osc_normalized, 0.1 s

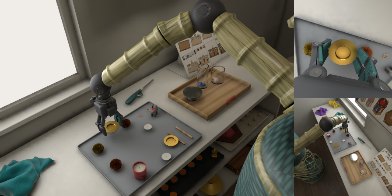R 824 65 62, 0 0 -100, 3 -100 0, 75. Base. Camera 3 439 876, 64 -46 -61, -63 -77 -8

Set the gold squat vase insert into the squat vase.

[-0.010, -0.120, 0.073, 0.000, -0.004, 0.026, -0.26, 0.000, 0.000, 0.000]
